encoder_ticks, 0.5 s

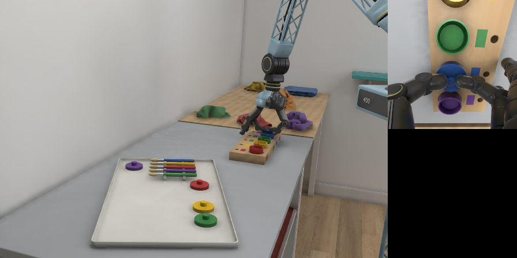R joints 55 41 -4 123 17 16 -43, 349 -448 55, 4 0 -100, 86 -50 3, 12, tips 0 -20 156, 30 95 176, 0 15 159, -30 95 176. Torso joints 552. Base. Camera 962 1182 510, -18 -95 -25, -98 18 4
2668,2511,2001,3451,2236,2225,1557,12,0,-20,156,30,95,176,0,15,159,-30,95,176,552,0,0,2048

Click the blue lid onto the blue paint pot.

2684,2502,2016,3461,2239,2209,1547,0,0,-16,155,30,96,176,0,7,156,-30,95,176,552,0,0,2048
